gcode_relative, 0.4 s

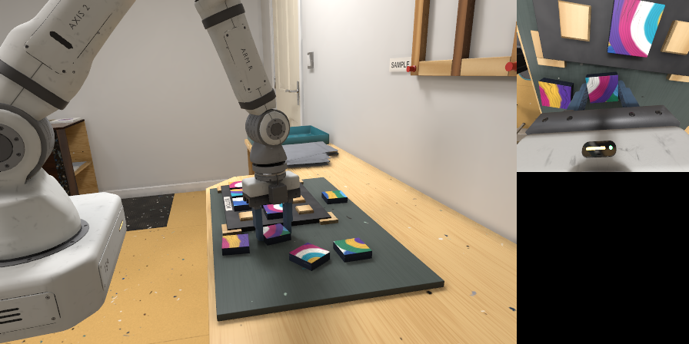R 478 78 827, 1 -1 -100, 99 14 1, 54. Base. Camera 311 -566 1156, 21 94 -28, 97 -23 -6

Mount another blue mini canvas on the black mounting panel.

G91 G1 X-0.7 Y0.0 Z14.8 A0.0 B0.0 C0.0 S45.2
